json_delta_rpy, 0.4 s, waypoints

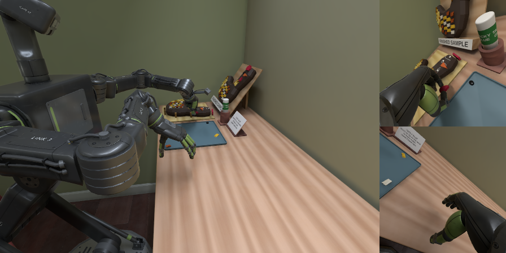R 400 71 87, -1 0 -100, 98 20 -1, 88, tips 15 -5 124, 21 98 125, 4 98 126, -12 99 122, -28 99 105. L 417 531 61, 0 13 -99, -8 -99 -13, 4, tips 18 -33 106, 18 -60 108, 6 -44 65, -10 -40 59, -21 -40 53. Base. Camera 538 -524 461, -13 90 -41, 99 13 -4

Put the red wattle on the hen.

{"right": {"position": {"x": 0.0, "y": 0.0, "z": 0.4}, "thumb": {"thumb_x": 0.1, "thumb_y": -0.3, "thumb_z": 0.0}, "index": {"index_x": -0.1, "index_y": -0.4, "index_z": -0.2}, "middle": {"middle_x": 0.0, "middle_y": 0.8, "middle_z": -0.5}, "ring": {"ring_x": 0.0, "ring_y": -0.2, "ring_z": 0.0}, "little": {"little_x": 0.1, "little_y": 0.9, "little_z": -0.1}}, "left": {"position": {"x": 0.9, "y": 86.2, "z": 11.7}, "rotation": {"roll": 0.5, "pitch": 0.1, "yaw": 16.3}, "grip": 0.00, "thumb": {"thumb_x": 0.3, "thumb_y": -2.8, "thumb_z": -1.8}, "index": {"index_x": 1.0, "index_y": 3.3, "index_z": -2.0}, "middle": {"middle_x": 0.0, "middle_y": -0.8, "middle_z": -0.8}, "ring": {"ring_x": -1.0, "ring_y": -1.5, "ring_z": -1.7}, "little": {"little_x": -0.2, "little_y": -1.5, "little_z": -1.3}}, "base": {"forward": 0.0, "left": -0.1, "turn_left": 0.0}}
